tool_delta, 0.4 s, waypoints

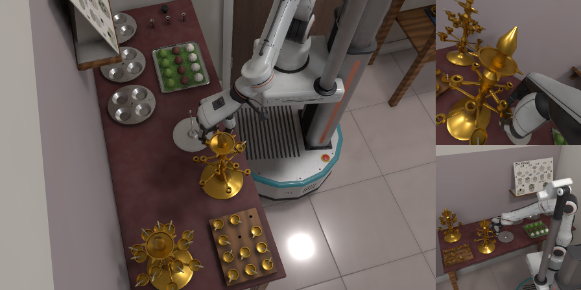R -11 1212 670, -1 99 -10, -97 -4 -24, 18, tips 20 39 176, 21 92 178, 9 64 89, -14 61 79, -31 59 72. Base. Camera 1358, 0 88 47, 100 0 0

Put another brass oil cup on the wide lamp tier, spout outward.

R500500500500500500503t501498500i500503500m500497507r500497506l501497506
